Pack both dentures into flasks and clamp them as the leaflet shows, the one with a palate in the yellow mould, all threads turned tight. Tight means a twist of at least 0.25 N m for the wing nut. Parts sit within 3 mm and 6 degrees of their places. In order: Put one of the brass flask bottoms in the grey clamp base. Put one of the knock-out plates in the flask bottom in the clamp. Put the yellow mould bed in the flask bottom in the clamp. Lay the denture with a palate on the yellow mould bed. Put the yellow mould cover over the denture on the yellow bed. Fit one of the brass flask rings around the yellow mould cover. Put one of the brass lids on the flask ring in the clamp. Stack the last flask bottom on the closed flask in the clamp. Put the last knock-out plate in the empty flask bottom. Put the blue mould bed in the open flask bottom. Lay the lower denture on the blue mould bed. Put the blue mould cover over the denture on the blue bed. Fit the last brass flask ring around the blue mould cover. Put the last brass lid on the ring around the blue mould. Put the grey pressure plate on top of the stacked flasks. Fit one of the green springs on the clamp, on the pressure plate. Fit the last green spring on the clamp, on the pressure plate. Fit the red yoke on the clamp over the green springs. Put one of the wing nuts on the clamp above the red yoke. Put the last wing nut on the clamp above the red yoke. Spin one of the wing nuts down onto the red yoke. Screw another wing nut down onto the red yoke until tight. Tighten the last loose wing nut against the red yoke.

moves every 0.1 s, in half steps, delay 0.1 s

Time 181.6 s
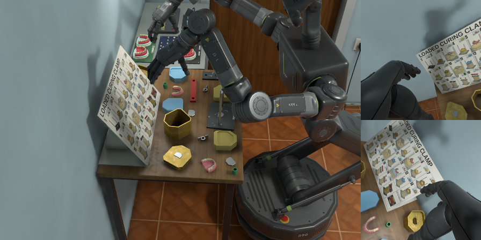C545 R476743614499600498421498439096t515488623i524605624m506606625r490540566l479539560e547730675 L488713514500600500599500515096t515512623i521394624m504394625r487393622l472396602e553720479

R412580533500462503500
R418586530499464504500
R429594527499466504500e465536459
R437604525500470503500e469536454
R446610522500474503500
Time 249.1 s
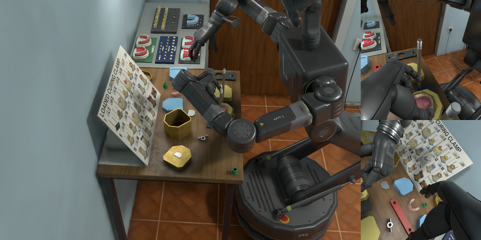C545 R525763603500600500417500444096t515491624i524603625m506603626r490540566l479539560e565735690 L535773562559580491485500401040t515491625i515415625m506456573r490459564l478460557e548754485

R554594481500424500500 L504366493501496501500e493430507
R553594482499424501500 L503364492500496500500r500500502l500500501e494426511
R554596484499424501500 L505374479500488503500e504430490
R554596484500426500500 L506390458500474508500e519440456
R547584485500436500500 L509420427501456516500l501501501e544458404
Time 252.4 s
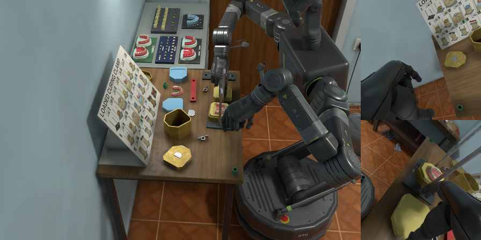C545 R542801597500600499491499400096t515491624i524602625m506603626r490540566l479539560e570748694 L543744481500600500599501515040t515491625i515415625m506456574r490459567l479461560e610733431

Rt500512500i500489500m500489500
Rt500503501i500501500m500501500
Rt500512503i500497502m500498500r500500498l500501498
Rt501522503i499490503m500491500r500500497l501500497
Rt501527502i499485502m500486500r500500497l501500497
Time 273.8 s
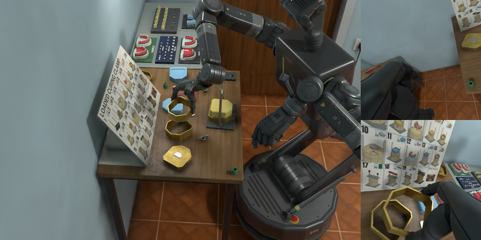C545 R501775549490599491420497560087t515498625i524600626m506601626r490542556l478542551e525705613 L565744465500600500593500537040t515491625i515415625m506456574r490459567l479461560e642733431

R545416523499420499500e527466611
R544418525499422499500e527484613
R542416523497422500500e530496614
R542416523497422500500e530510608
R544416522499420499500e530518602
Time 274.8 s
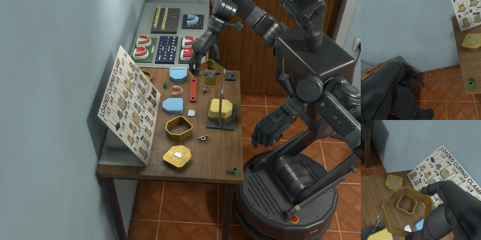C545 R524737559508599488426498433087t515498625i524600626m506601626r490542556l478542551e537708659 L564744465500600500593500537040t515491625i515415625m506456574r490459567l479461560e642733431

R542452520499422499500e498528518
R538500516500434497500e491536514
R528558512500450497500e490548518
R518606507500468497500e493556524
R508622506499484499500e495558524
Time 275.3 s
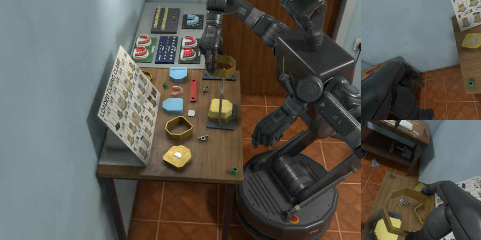C545 R532743563514599493468498405087t515498625i524600626m506601626r490542556l478542551e536718664 L564744465500600500593500537040t515491625i515415625m506456574r490459567l479461560e642733431

R504630504500492500500e498550521
R504630504
R506620503500498500500
R504606501
R503580500
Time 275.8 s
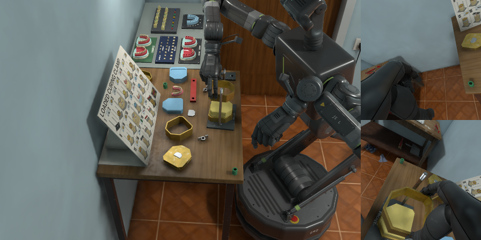C545 R532775563514599494472498404087t515498625i524600626m506601626r490542556l478542551e535731668 L564744465500600500593500537040t515491625i515415625m506456574r490459567l479461560e642732431

R501556501
R501528501500500500500
hold
hold
hold
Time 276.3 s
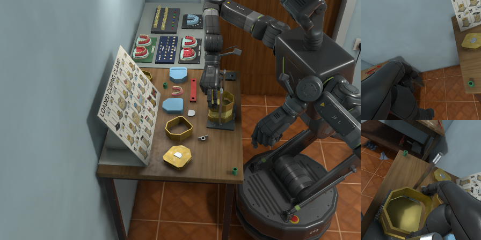C545 R532783563514599494472498404087t515498625i524600626m506601626r490542556l478542551e534734668 L564744465500600500593500537040t515491625i515415625m506456574r490459567l479461560e642732431

R501496501
hold
R501498501497500497500
R501502501494500494500
R501506501494500494500
R501508501
R503508500
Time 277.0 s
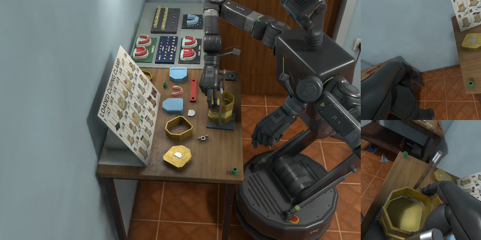C545 R533785563517598491472497404087t515498625i524600626m506601626r490542556l478542551e535735669 L564744465500600500593500537040t515491625i515415625m506456574r490459567l479461560e642732431

R503508500
R503508500
R501508501
R501508501
R501508501
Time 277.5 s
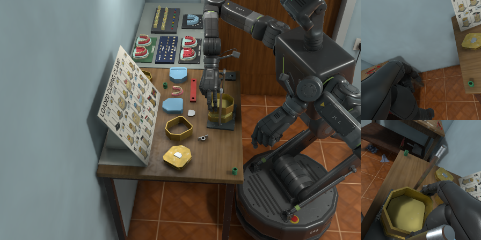C545 R533788563517598491472496404087t515498625i524600626m506601626r490542556l478542551e535737669 L564744465500600500593500537040t515491625i515415625m506456574r490459567l479461560e642732431

R501508501
R501508501e500496500
R501508501
R501508501
R503508500
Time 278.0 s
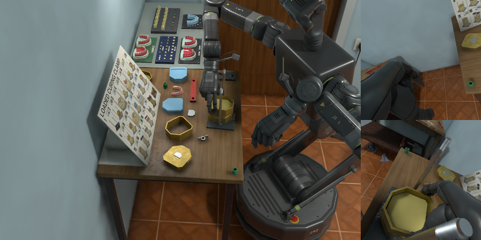C545 R533791563517598491472496404087t515498625i524600626m506601626r490542556l478542551e535737669 L564744465500600500593500537040t515491625i515415625m506456574r490459567l479461560e642733431

R501508501
R501504501
hold
hold
hold
Lt500501500i500498500
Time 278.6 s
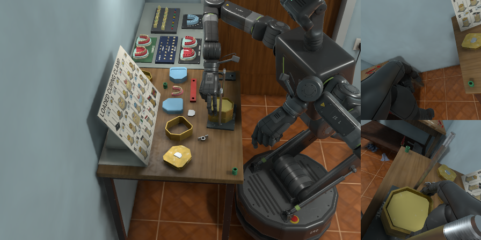C545 R533792563517598492472497404087t515498625i524600626m506601626r490542556l478542551e534737668 L564744465500600500593500537040t515491625i515415625m506456574r490459567l479461560e642733431

Lt500507501i500491501
Lt500514500i500484500
Lt500518498i500483498
Lt500514498
Li500495498
hold
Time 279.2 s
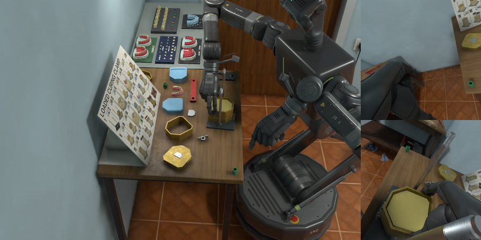C545 R533792563517598492472497404087t515498625i524600626m506601626r490542556l478542551e534737668 L564744465500600500593500537070t515511623i515396624m506456574r490459567l479461560e642733431

hold
hold
R501496501500500500500
Rt501540497i498477502m501478499r500501500
hold
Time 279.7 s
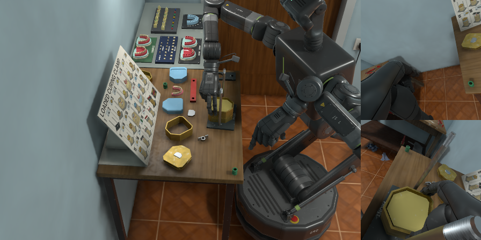C545 R533792563517598492472497404087t515498625i524600626m506601626r490543556l478542551e534737668 L564744465500600500593500537070t515512623i515399625m506456574r490459567l479461560e642733431

hold
R501498501t501529500i499486502m501485500
Rt500509501i500496501m500496500
Rt501500500i500501500m500501500
Rt500499500i500502500m500502500
Rt500499500i500502500m500502500
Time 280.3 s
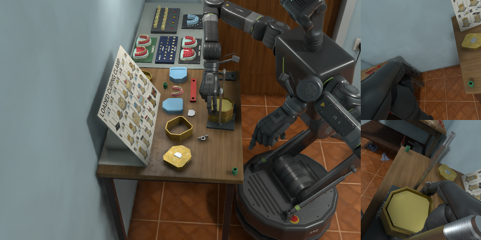C545 R533793563517598492472497404092t514495624i524601625m506602625r490543556l478542551e534737668 L564744465500600500593500537070t515512623i515399625m506456574r490459567l479461560e642733431

Rt500499501i500501500m500502500
Rt500499501i499501500m500502501
Rm500501500
R501492501t501500500m500499500 L500500503t500492501i500503500
R501462501 L490506507500498500500t500486501i500508500
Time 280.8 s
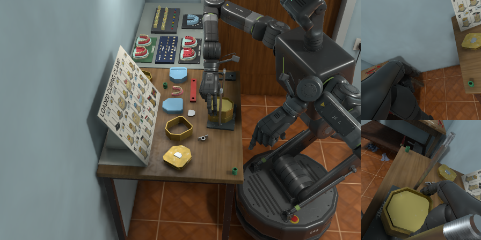C545 R533792563517598492472497404096t514492624i523604625m506604626r490543556l478542551e534737668 L564744465500600500593500537067t515510623i515400625m506456574r490459567l479461560e642733431

R500426500 L480514514500496500500t500485500i500510500
R500392500t500498499r500498502l500499502 L469522519500492500500t500487494
R500374500r500499503l500499503e506454500 L462530524500490500500t500488487i500508491
R501364501r500498507l501498506e507450496 L454534528500490500500t501489484i501511483
R501362501t500499500l500499504e503450489 L450536529501488501500t501491488i501510483
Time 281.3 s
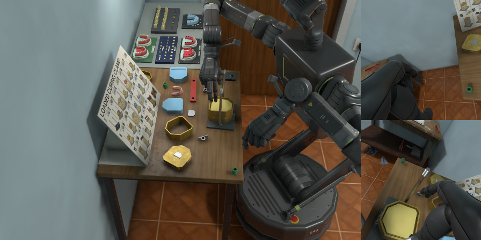C545 R532766563517598492472497404096t515491624i523603625m506603626r490541560l478540554e536728668 L556750470500600500591500542035t516487613i515418617m506456574r490459567l479461560e633732431

R501366504500502500500t500499500m500501500r500499503l500500503e504454490 L450538529500488500500i501509490
R497372517500508500500r500500502l500500502e513456499 L450534529500488500500t500497498i500503497
R489408558503530503500r500500502 L453536529500488500500t501495500i501505500
R479444599504552507500 L453536529500488503500t500498500i500501500r500500499
R472474623507564510500r500500502l501500501 L452536530500488503500t500497499i500503499m500500499r500500498l500499499
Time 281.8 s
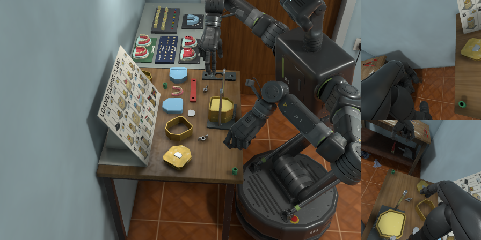C545 R530741573513599490454497411096t515490624i523603625m506604626r490541565l478540558e542722673 L543760477500600500586500552023t517480607i517427608m506456574r490459566l479461560e617732434

R467488630508568509500 L452536530500490500500t500498500i500502500m500500501r500501500l500499500
R464496630511570506500 L450538529500490500500t500500499i500502500m500501500r500501500
R466498628513570504500l500499501 L450538526500488500500t500501500m500500501r500500501l500500501
R467496627514570506500 L450536526501488501500t500499500i500501500e443508525
R469496620514566506500 L453536526501488501500t500496500i500503499m500500498r500499498l500500499e446506528
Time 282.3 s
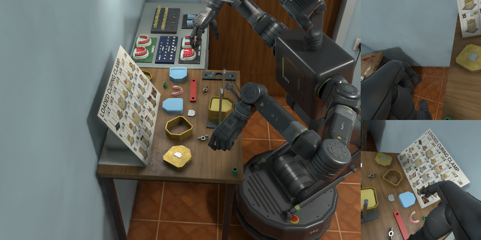C545 R521739606502600494412499452096t515490624i523603625m506604626r490541566l479539559e556732686 L530770484500600501580499560021t516479606i517429607m506456574r490460566l479460560e602735439

R473496599511554503500 L453536526499488501500t500499500i500501500m500500499r499500500l500501500
R482498570510540502500 L452536528499488501500i500499500m500500501
R491500537506522500500 L453538526500488500500m500500501r500500501
L452538525501488501500
R500498500 L452538525501490501500
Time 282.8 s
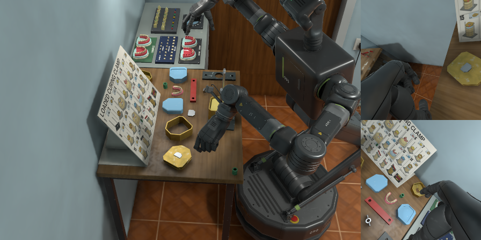C545 R516739622500600499402500480096t515490624i523603625m506604626r490541566l479539560e560735689 L518780491500600500573500568020t516478606i517429607m506456574r490460566l478461560e588738448

L453536526501490501500
L453536529501488501500
L452536528499488501500
L453536526500488500500e457512548
L453536526501488501500
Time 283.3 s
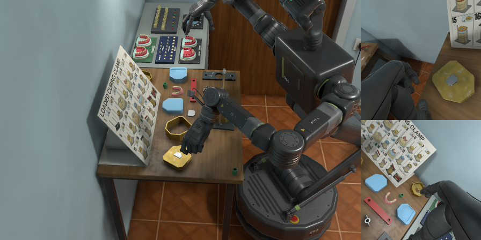C545 R516739622500600499402500480096t515490624i523603625m506604626r490541566l479539560e560735688 L505789498500600501566499575020t516478606i517429607m506457574r490460566l478461560e576743458

L453536526501488501500
L454538525499490501500
L462532521500492503500
L472532517501494501500
L483526508501496501500
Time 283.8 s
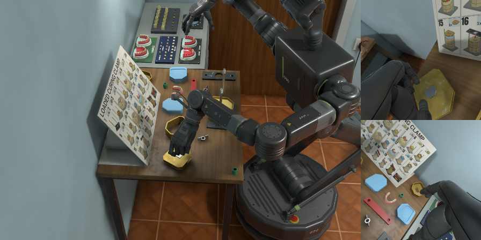C545 R516739622500600499402500480096t515490624i523603625m506604626r490541566l479539560e560735688 L494799504500600501560499580020t516478606i517429607m506457574r490460566l478461560e568748470

L490518504
L497508503499498501500
hold
hold
hold
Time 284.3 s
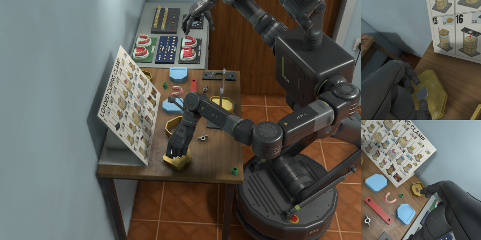C545 R516739622500600499402500480096t515490624i523603625m506604626r490541566l479539560e560735688 L492801505499600501558500581020t516478606i517429607m506457574r490460566l478461560e567749472

hold
R503498497
R504498496 L503496497
hold
L503496497
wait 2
L503508497
L503518497
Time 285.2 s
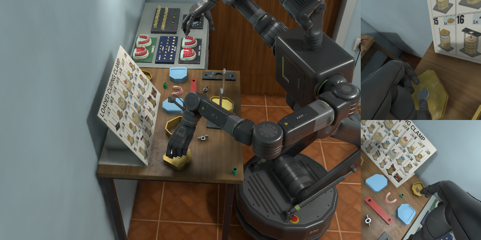C545 R516739621500600499402500480096t515490624i523603625m506604626r490541566l479539560e560735688 L492802504499600501559500581020t516478606i517429607m506457574r490460566l478461560e567749471

L501518499
L503506500
hold
hold
hold
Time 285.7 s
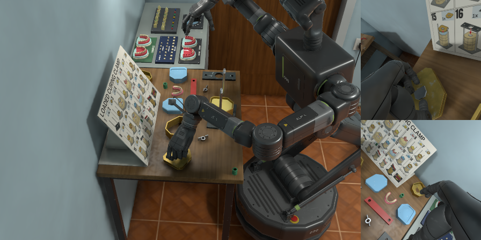C545 R516739621500600499402500480096t515490624i523603625m506604626r490541566l479539560e560735688 L493804504499600501558500581020t516478606i517429607m506457574r490460566l478461560e567751471

L501500499501500499500
L500502500
L500504500
L500506500501500501500
L501504499
Li500500501
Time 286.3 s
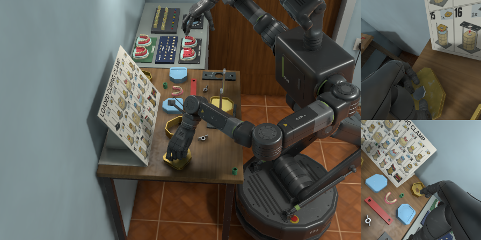C545 R516739621500600499402500480096t515490624i523603625m506604626r490541566l479539560e560735688 L492805505499600502558499581020t516478606i517429607m506457574r490460566l478461560e567752472

L501498499
hold
L503498500
Li500499501
hold
Li499499501
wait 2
L503502497t501495500i501505501
hold
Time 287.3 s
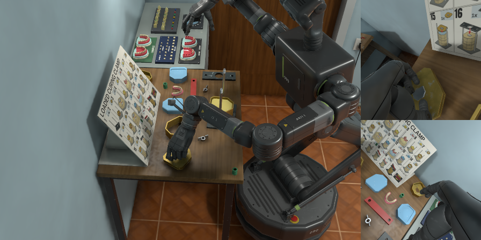C545 R516739621500600499402500480096t515490624i523603625m506604626r490541566l479539560e560735688 L492805505499600502558499581019t517477606i517430608m506457574r490460566l478461560e567751472

Li501505500
Li500505500
Lt500499500i500505500
L503500500t500498500
Lt500497500i500504501
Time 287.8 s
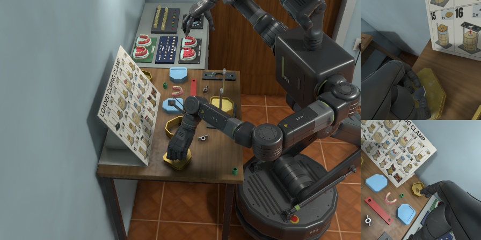C545 R516739621500600499402500480096t515490624i523603625m506604626r490541566l479539560e559735688 L492805504499600502558499581010t517472607i518437608m506457574r490460566l478461560e567752472

Lt500496500i500500501
Lt501494497i501506497m500500499r500500499l500499499
L503502500t502487494i503513493m500500497r500500497l501500497
Lt502480489i504519488
Lm500500497r500500497l501499497
Lt501479489i503521488m500500497r500500497l501499497
Lt502479489m500500497r500500497
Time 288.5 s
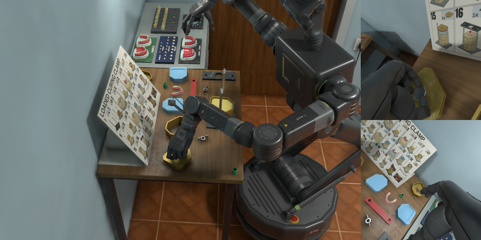C545 R516739621500600499402500480096t515490624i523603625m506604626r490541566l479539560e559735688 L492805504499600502558499581009t518471607i518437608m506457570r490460563l479460556e567752472

Lm500500497r500500497l500500498
hold
Lm500500497r500499497l500500498
L501498499
L501496499t502479488m500500497l500499498
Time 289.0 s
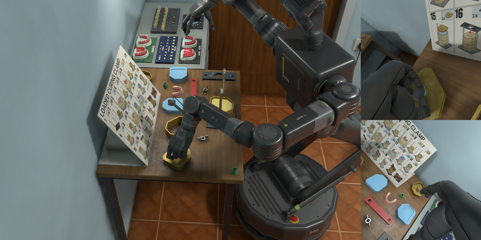C545 R516739621500600499402500480096t515490624i523603625m506604626r490541566l479539560e559735688 L492805504499600502558499581009t518471607i519438608m506456566r490459558l479460553e567751472

L503494500m500499498r499499498
L504482501500502500500
L508464506500504500500
L518440519499510501500i504520486m500499499r500498499l500499499
L531420534499520501500
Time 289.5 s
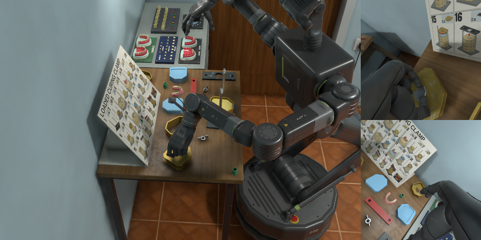C545 R516739621500600499402500480096t515490624i523603625m506604626r490541566l479539560e560735688 L494799506500600502561499579009t518471608i518438609m506455563r490458556l478459551e568749471

L540408550501528501500e506454489
L549402559503534500500e504448493
L553400563501536499500e504448496
L556398566500536500500e501450501
L554398567500536500500e501452504
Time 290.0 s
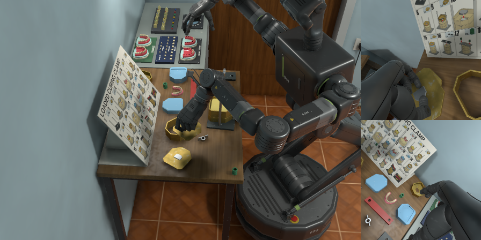C545 R516739621500600499402500480096t515490624i523603625m506604626r490541566l479539560e560735688 L505776521500600502580499559009t519471608i518438609m506455563r490457556l478458551e569737468

L554398567500538500500e500448511
L554398567501538499500e503438514
L556400569501538499500e510418516
L560406573501540499500e517404520
L564418577500544500500e512424521
